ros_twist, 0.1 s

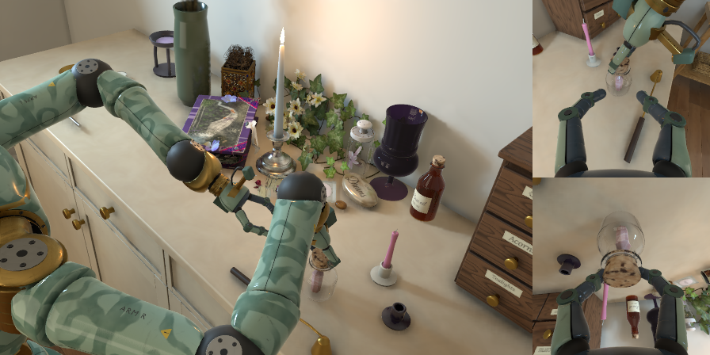R 461 -316 889, 37 -4 -93, 10 100 0, 27, tips 0 -19 95, 0 19 96. L 421 -233 925, 37 -81 -46, -91 -41 0, 30, tips 0 21 96, 0 -20 97. Camera -20 -656 1486, 56 56 -61, 73 -68 5

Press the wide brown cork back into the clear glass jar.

right_twist: {linear: {x: -0.009, y: -0.004, z: -0.019}, angular: {x: 0.00, y: 0.00, z: 0.00}}
right_gripper: {position: 0.012}
right_thumb: {thumb_x: 0.000, thumb_y: 0.000, thumb_z: 0.000}
right_index: {index_x: 0.000, index_y: 0.000, index_z: 0.000}
left_twist: {linear: {x: 0.000, y: 0.000, z: 0.000}, angular: {x: 0.00, y: 0.00, z: 0.00}}
left_gripper: {position: 0.030}
left_thumb: {thumb_x: 0.000, thumb_y: 0.000, thumb_z: 0.000}
left_index: {index_x: 0.000, index_y: 0.000, index_z: 0.000}
